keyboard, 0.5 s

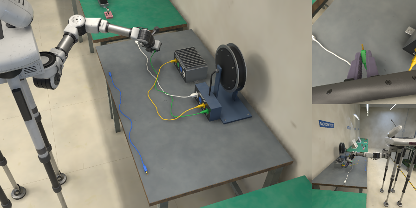R -13 1135 1686, 26 77 59, 91 0 -41, 11. Base. Camera 1222, -1 69 73, 100 1 0

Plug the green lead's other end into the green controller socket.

> d41 f1 s84 e21 x11
